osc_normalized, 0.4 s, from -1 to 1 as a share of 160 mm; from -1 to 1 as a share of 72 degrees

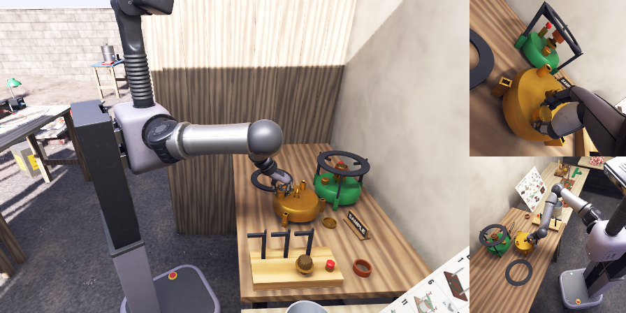R 460 -225 89, 0 1 -100, 79 -61 0, 23, tips 13 21 105, 20 56 105, 5 58 105, -8 34 52. Base. Camera -122 -831 697, 46 75 -48, 85 -53 -1

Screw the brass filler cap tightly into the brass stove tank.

[0.005, 0.002, -0.002, -0.005, 0.002, -0.648, 0.81, 0.005, 0.041, -0.024, -0.002, -0.014, -0.007, -0.005, -0.018, -0.007, 0.000, 0.000, -0.016, 0.000, 0.000, 0.000]
